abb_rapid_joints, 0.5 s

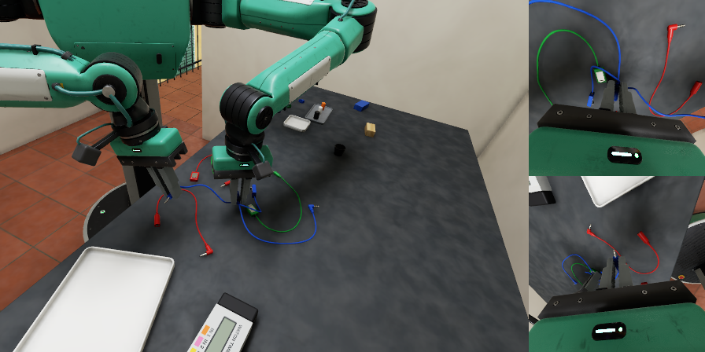R joints 86 26 -91 105 78 -71 125, 565 14 94, 17 28 -95, -66 -68 -32, 8. L joints 95 36 -108 103 -90 74 -126, 574 148 45, 1 0 -100, -22 -98 0, 10. Torso joints 590. Camera 972 -39 468, -67 41 -63, 43 90 13
T_ROB_R: MoveAbsJ [85.9,25.6,-90.6,105.2,78.4,-71.0,124.8], vmax, fine, tool0;
T_ROB_R: g_MoveTo 7.6;
T_ROB_L: MoveAbsJ [95.2,35.5,-108.1,102.6,-89.8,73.9,-126.0], vmax, fine, tool0;
T_ROB_L: g_MoveTo 9.6;
Set_torso [589.9];

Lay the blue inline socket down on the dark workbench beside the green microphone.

T_ROB_R: MoveAbsJ [85.9,25.6,-90.6,105.3,78.4,-71.0,124.8], vmax, fine, tool0;
T_ROB_R: g_MoveTo 0.0;
T_ROB_L: MoveAbsJ [92.8,35.1,-109.1,101.7,-92.1,71.9,-125.8], vmax, fine, tool0;
T_ROB_L: g_MoveTo 0.3;
